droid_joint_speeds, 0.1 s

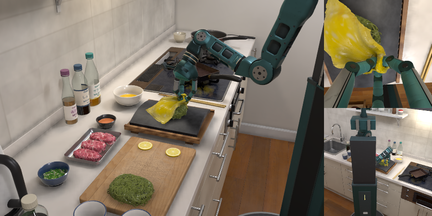R joints 50 10 101 40 -93 112, 386 -249 100, 6 -5 -100, -90 -43 -4, 3, tips 0 -8 154, 9 5 152, -9 5 152. Torso joints 811. Base. Camera 722 943 681, -18 -87 -45, -98 21 0

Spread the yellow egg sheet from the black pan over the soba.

[-0.01, 0.01, 0.06, 0.00, -0.05, 0.05, 1.00, 0.000, -0.031, 0.012, 0.034, 0.011, 0.014, -0.030, 0.014, 0.016, 0.000, 0.000, 0.000, 0.00]
